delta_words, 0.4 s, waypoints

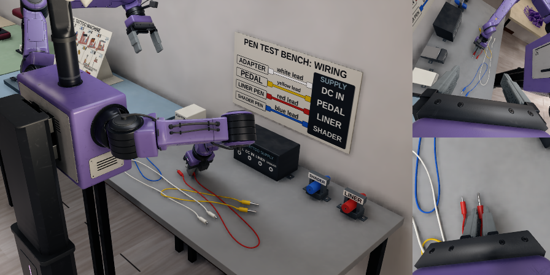R -47 1005 1537, -26 86 43, 86 0 51, 12. L -207 617 1747, 36 74 -57, -65 -24 -72, 94. Base. Camera 1023, 0 49 87, 100 0 0

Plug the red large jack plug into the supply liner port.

R right 7 up 36 near 1 cw 8 close 12 L right 0 B500500500
